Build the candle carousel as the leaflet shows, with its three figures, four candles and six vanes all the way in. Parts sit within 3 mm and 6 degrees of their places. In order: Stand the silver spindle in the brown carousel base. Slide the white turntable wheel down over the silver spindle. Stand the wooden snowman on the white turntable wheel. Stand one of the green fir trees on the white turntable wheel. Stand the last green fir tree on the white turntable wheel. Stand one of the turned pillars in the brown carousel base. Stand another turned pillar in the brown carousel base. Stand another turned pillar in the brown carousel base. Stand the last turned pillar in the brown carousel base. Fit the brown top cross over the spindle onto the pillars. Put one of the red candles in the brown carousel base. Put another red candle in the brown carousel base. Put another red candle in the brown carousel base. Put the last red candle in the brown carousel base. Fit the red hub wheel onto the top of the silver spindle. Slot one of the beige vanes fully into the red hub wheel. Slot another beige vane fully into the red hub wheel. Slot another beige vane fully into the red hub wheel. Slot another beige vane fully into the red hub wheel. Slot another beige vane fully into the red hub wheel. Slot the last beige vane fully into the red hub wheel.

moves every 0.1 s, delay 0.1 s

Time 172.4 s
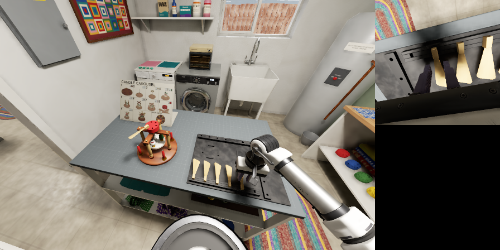C542 R562642315499600497403500522026e590589231

R498507490
R497511489
R498514490499500499500
R499513494
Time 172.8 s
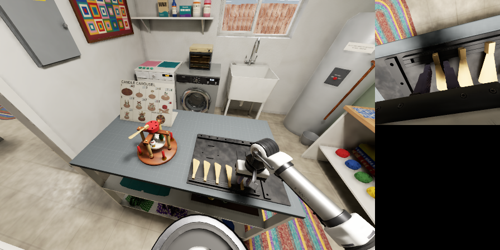C542 R561645312499600497403500522026e589590228

R499510497e499508497
R499505499
hold
hold
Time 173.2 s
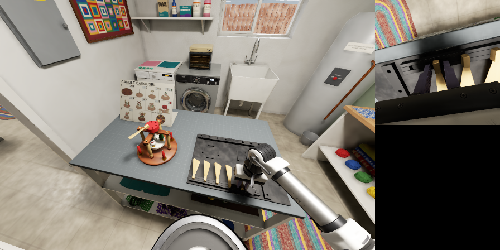C542 R561649310500600496403501522026e589592227

R500500500500500500474
hold
hold
hold
hold
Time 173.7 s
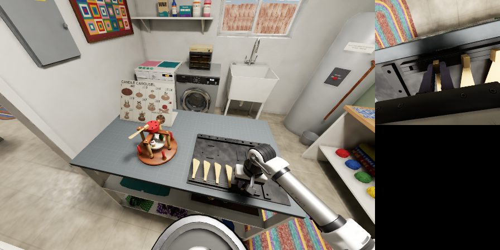C542 R561649310500600496403501522011e589592227

hold
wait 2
R500492500
R500483500500501500500
R499476501500505500500
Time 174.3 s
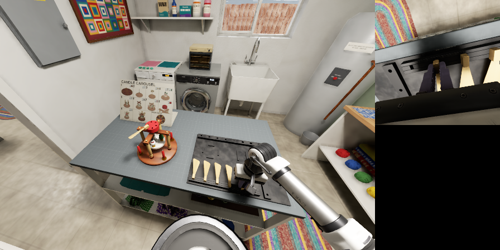C542 R561647310500600496403501523011e589592227

R495473503500509500500
R484470508500517500500
R471469514500524500500
R458471520500530501500
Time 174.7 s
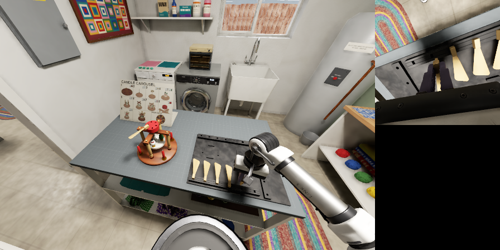C542 R557635313500600497408501540011e590586230

R451474523500534501500
R448476524499536501500
R448478525500537500500
R450480525500538500500
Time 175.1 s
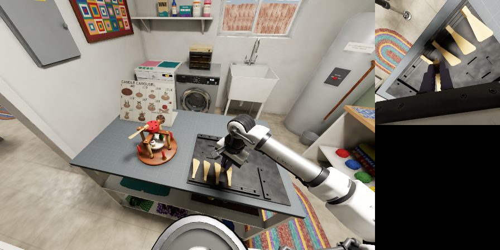C542 R536624322498600497437501578011e591578249

R452481523500538500500
R453481523500538501500
R453481523500537500500
R453482523500537500500
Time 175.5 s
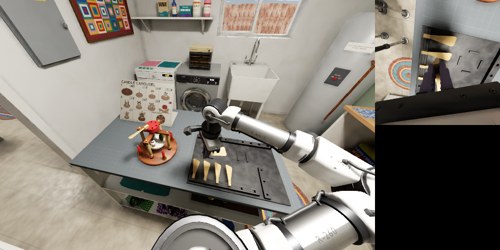C542 R516616333498600499486501599011e586566271

R453482523500538500500
R453482523500538500500
R452481524500537500500e465482544
R450481525500537500500e463490545
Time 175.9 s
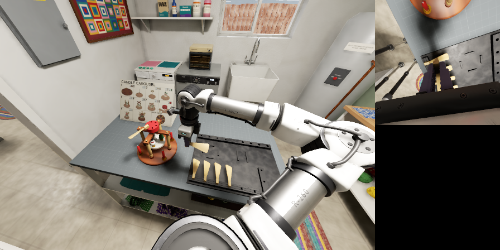C542 R497608342498600500539501592011e575553290

R448481526500537500500e460496545
R447482527500536500500e455495543
R446483527500535500500e452493538
R449488527500531500500e451500536
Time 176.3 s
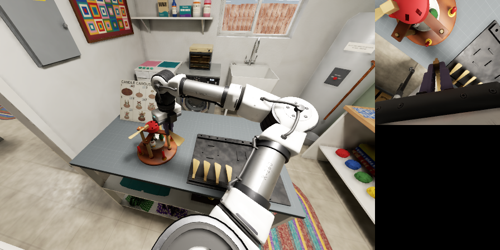C542 R475601353498600500580501560011e558550309

R454495525500526499500e454504531
R465501520500518500500
R477503513500511500500
R490502506
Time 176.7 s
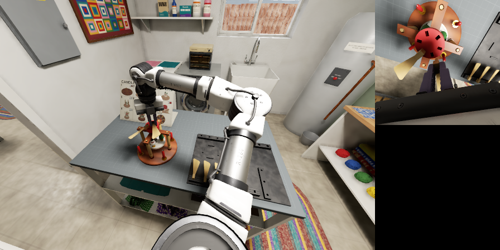C542 R458599363499600500595501531011e540550322

R497501502
hold
hold
R500501500501500500500
R500502500502500499500
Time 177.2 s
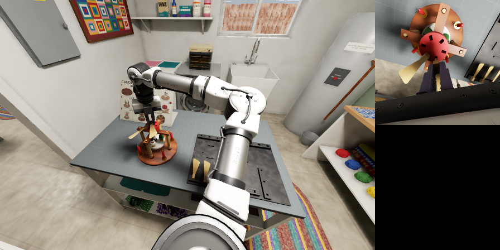C542 R456599364499600500596501529011e537550323

R500503499503500498500
R499504499504500497500
R498504499504500498500
R499505499503500498500
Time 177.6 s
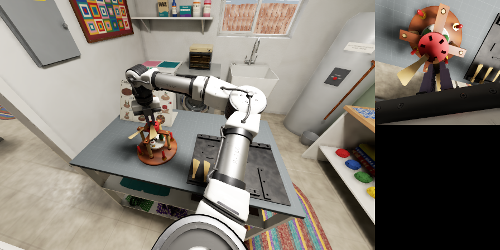C542 R456600364502600504596497529011e536549323

R500505500
R500505500501500499500
R500505500
R500506500
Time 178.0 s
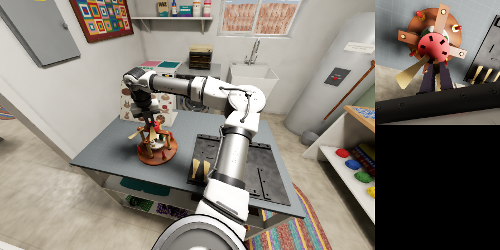C542 R455602363504600507596494529011e536549323

R500506500
R500505501
R500505501
R500505500
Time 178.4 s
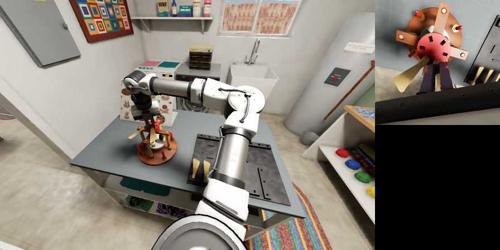C542 R455605364504600508596494529011e536550323

R500505500
R501503500
R501501500500500500510
R500501500500500500508
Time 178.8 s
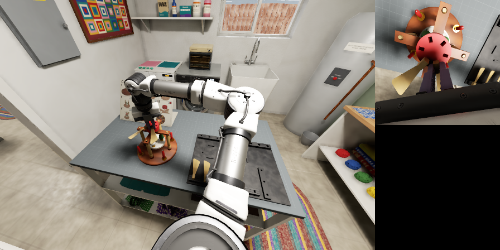C542 R455606364504600508596494529011e536551324

hold
hold
hold
hold
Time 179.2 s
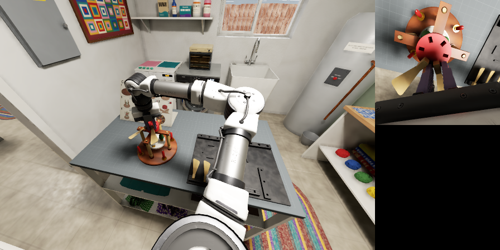C542 R455607364504600508596494529019e536551323

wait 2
R500488499500501500500
R502478498
R509475494499503500500
R519480490499504500500e516494489
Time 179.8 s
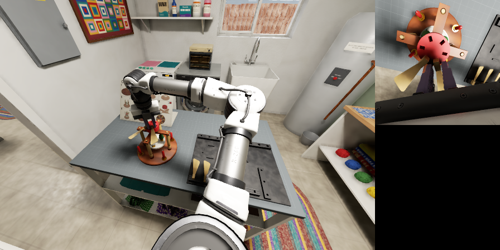C542 R456602363504600508596494528019e536549323

R533490485499506501500e531510488
R546501481499507501503e544517482
R553513478498508501500e549516474
R555521476497508500504e550514467
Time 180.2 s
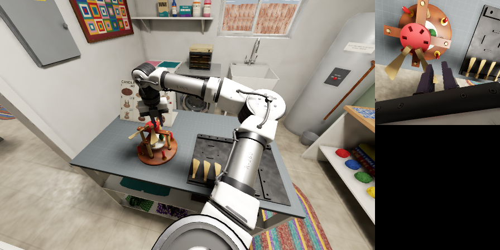C542 R468598357503600506598496520019e548551317

R555526476497509500500e547516464
R554527476498509501500
R553528476498509501500
R553528477498509501500
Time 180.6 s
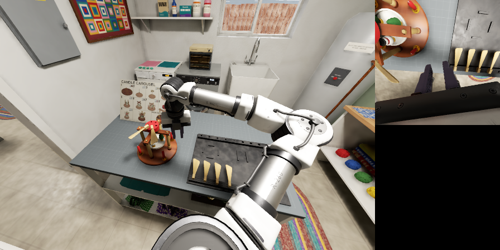C542 R491607347503600503600497508023e568557302

R553529477498509501500
R553529477498509501503
R553529477498509500500
R552530478498508500500
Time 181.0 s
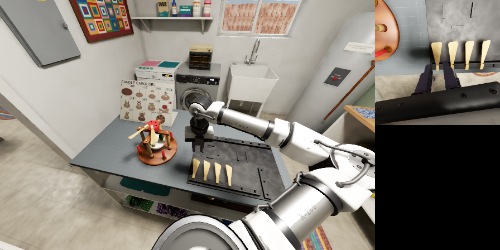C542 R513619338501600500600499495023e583565281

R552530478498508501500e518523445
R552530478498507501500
R548530479499506500500
R542528482499505500500
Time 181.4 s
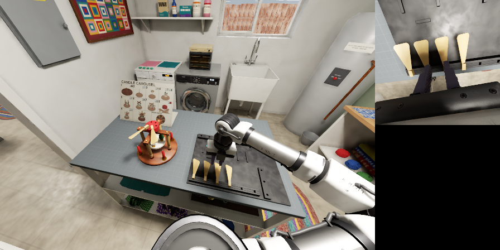C542 R535632328499600498599500484026e590574258

R531522486500504500500
R520516491
R510508496
hold
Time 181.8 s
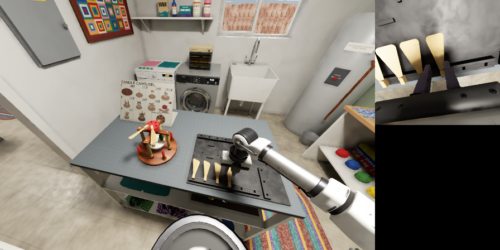C542 R548642322499600497598500478026e591579244

R500500500
hold
R500500499
R498503493
R497506487499501500500
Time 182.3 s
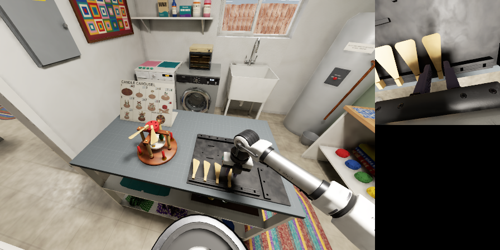C542 R549642321499600497598500478026e591579243

R496510483
R496512483500501500500
R496513488
R499511494
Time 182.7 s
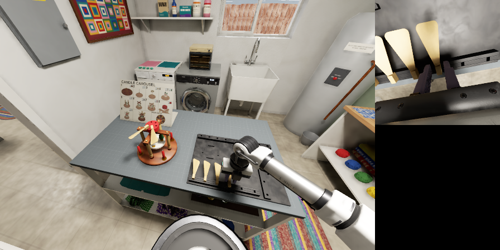C542 R548646315499600497597500477026e591580238

R500507498
R500503500
hold
hold
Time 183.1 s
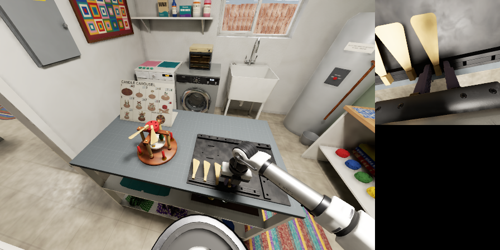C542 R547649314500600497597500477026e591582237

R500500500500500500474
hold
hold
hold
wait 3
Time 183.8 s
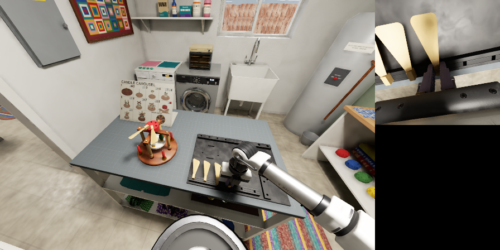C542 R547650314500600497597500477011e591582237

hold
R500491500
R500483500
R499476501500498500500e500490500
R496473503500495500500e499490507
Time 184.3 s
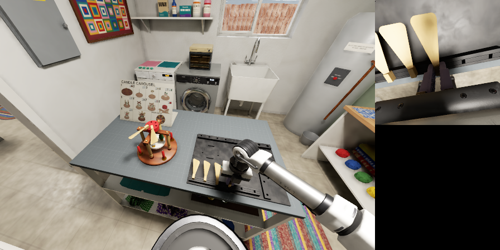C542 R547646314500600497597500477011e591580236

R485469510500490499500e500486522
R474468518500486499500
R463469526500482499500
R457471531500480499500
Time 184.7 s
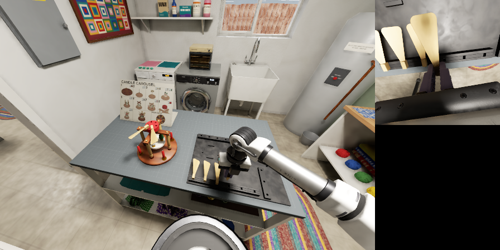C542 R542633318501600497599499490011e591574244

R453473533500479499500
R452475533500479500500
R452476533500478500500
R452476534501477500500
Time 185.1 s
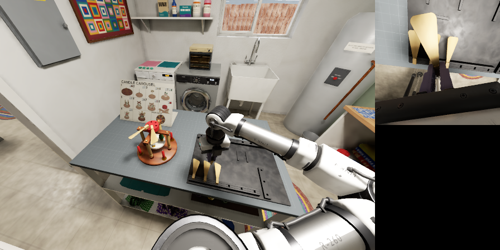C542 R523622331503600497598497519011e587567271

R452476535501476499500
R452476534501476499500
R451477534501476499500
R451477535502476500500
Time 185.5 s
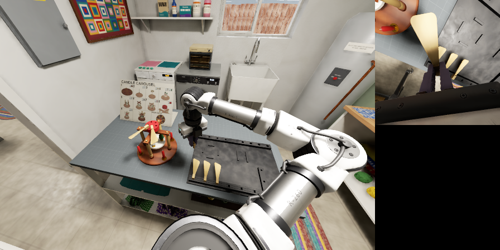C542 R503612346505600499586496551011e574561295

R451477535502476500500
R451477534502476500500e455495539
R450478533502477500500
R449480533501478500500
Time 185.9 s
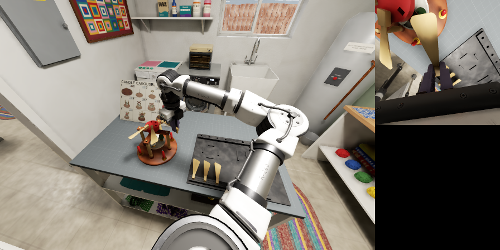C542 R482602360505600502563495577011e556557313

R448484530502479499500
R448490524502481500500
R452500514502484500500
R458508506501487500500
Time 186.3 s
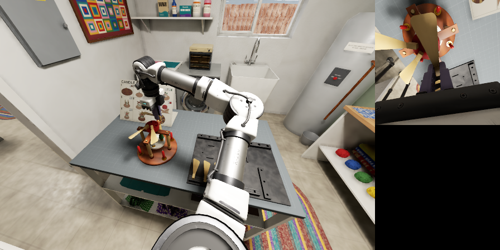C542 R461595372505600505537494593011e535555326

R468512500501491500500
R478511497501495501500
R489507497
R497502499500499500500
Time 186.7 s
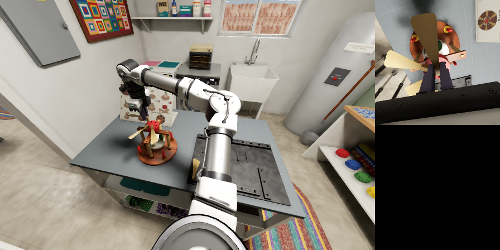C542 R447599373504600506524493597011e524556330

R500500500
hold
hold
R500502499
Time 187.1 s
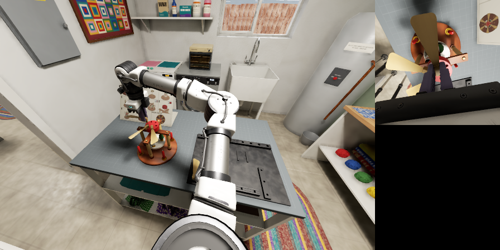C542 R446599373504600506523493597011e523557330

R500504498
R500505498
R500505499501500501500
R500506500
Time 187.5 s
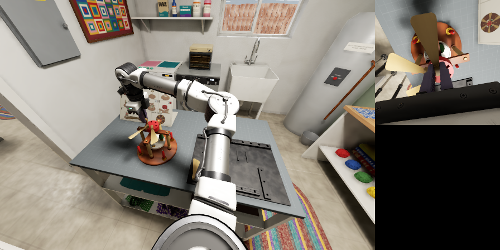C542 R445601372504600507523493597011e524557330

R500506500
R500506500
R500506501
R501506501
